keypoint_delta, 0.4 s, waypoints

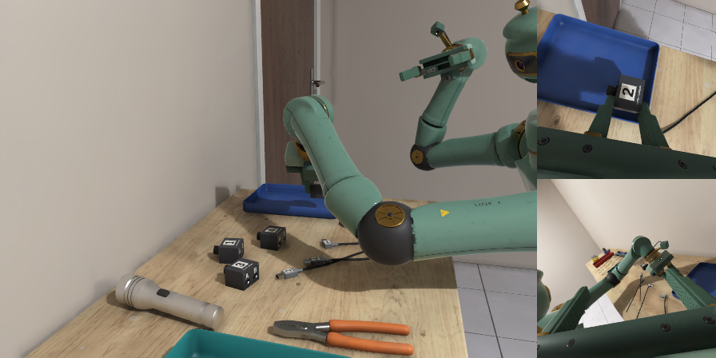R 354 43 1067, -69 12 -71, -66 28 69, 110. L 101 285 975, 15 81 57, 97 0 -26, 34. Camera 1153, -1 26 97, 100 3 0

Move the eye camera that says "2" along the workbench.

R500499500 L564500546518500480545500495
